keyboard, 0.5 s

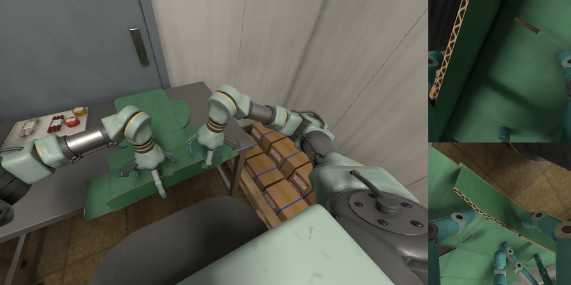R -43 466 345, -31 95 -7, -73 -28 -62, 68, tips 0 -45 147, 31 18 145, -38 23 147. L -204 509 287, 5 99 -11, -100 6 7, 142, tips 0 85 145, 72 -41 146, -79 -36 145. Base. Camera 528, 0 75 67, 100 0 0

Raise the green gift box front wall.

R> d25 f1 w45 k1 e5 l1 z6 index 6 5 1 L> x3 thumb 0 -3 1 index -1 0 1 middle 7 -3 3
